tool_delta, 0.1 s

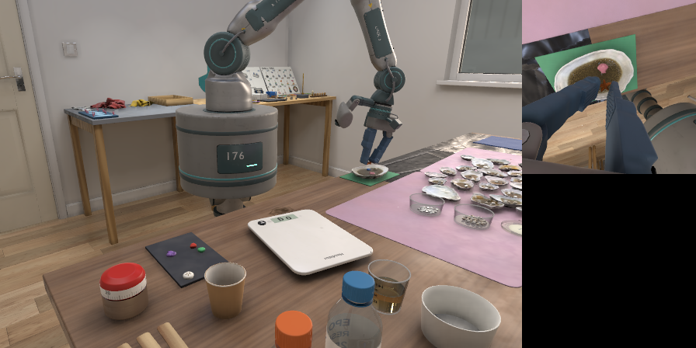R 330 293 1052, -20 98 -4, -96 -20 -21, 16. Base. Camera 346, 0 31 95, 100 0 0

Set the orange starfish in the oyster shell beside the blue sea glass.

R499499503501500500497 B500500500
